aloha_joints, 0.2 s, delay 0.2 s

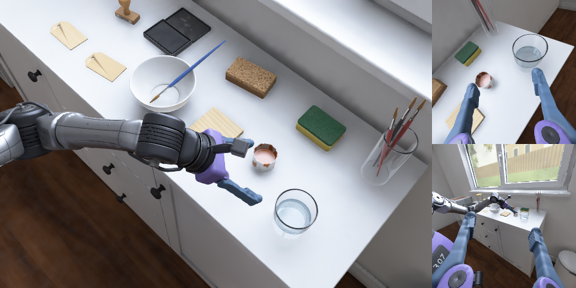R joints 34 32 -11 122 -76 65 -8, 426 -99 1117, 13 99 -7, 92 -15 -36, 100. L joints 19 49 -6 113 -144 75 25, 562 419 915, 73 6 -68, 6 -100 -2, 100. Torso joints 182. Camera 473 62 1638, 3 50 -87, 100 -3 2
[0.327, 0.862, -0.112, 1.969, -2.507, 1.307, 0.429, 1.00, 0.589, 0.557, -0.191, 2.122, -1.320, 1.137, -0.134, 1.00, 0.182]

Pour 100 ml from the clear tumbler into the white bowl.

[0.506, 0.756, -0.274, 1.895, -2.504, 1.368, 0.390, 1.00, 0.589, 0.557, -0.191, 2.122, -1.320, 1.137, -0.135, 1.00, 0.182]
